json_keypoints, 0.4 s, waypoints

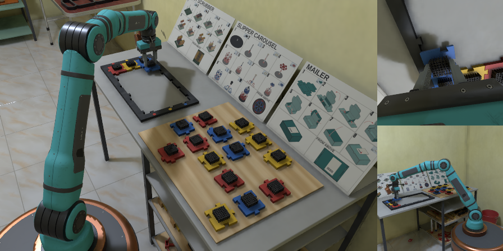R 780 458 47, 0 0 -100, -98 19 0, 41. Camera -84 -807 893, 52 58 -63, 76 -66 2
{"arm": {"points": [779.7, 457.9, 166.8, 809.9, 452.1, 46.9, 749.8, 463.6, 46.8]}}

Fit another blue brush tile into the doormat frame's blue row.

{"arm": {"points": [779.2, 457.9, 155.9, 804.6, 453.0, 36.0, 753.9, 462.7, 35.9]}}
